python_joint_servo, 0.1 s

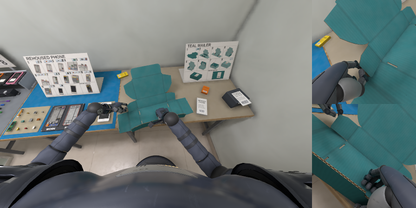R joints 2 9 -38 107 -3 -69 21, 425 -19 839, -1 0 -100, 94 35 -1, 42, tips 15 19 124, 21 77 125, 4 74 124, -12 71 121, -27 73 109. L joints 1 41 -20 105 44 -55 19, 456 234 851, -13 -26 -96, -98 17 8, 0, tips 33 -78 95, 29 -110 121, 5 -41 64, -10 -38 59, -22 -37 55. Torso joints 811. Base. Head 1 57. Camera 118 1 1509, 54 1 -84, 2 -100 0
right.servo_j([0.043, 0.163, -0.666, 1.867, -0.053, -1.196, 0.363])
right.gripper.move(0.042)
right.move_thumb(0.015, 0.019, 0.124)
right.move_index(0.021, 0.077, 0.125)
right.move_middle(0.004, 0.074, 0.124)
right.move_ring(-0.012, 0.071, 0.121)
right.move_little(-0.027, 0.073, 0.109)
left.servo_j([0.026, 0.718, -0.356, 1.832, 0.770, -0.957, 0.339])
left.gripper.move(0.000)
left.move_thumb(0.033, -0.078, 0.095)
left.move_index(0.029, -0.110, 0.121)
left.move_middle(0.005, -0.041, 0.064)
left.move_ring(-0.010, -0.038, 0.059)
left.move_little(-0.022, -0.037, 0.055)
torso.move(0.811)
base.move(0.000, 0.000, 0.000)
head.move(0.019, 1.000)

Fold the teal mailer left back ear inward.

right.servo_j([0.048, 0.160, -0.668, 1.843, -0.046, -1.206, 0.359])
right.gripper.move(0.027)
right.move_thumb(0.015, 0.025, 0.123)
right.move_index(0.021, 0.074, 0.125)
right.move_middle(0.004, 0.075, 0.125)
left.servo_j([0.003, 0.733, -0.361, 1.933, 0.722, -1.016, 0.387])
left.move_thumb(0.033, -0.079, 0.095)
left.move_little(-0.022, -0.038, 0.055)
head.move(0.016, 0.998)
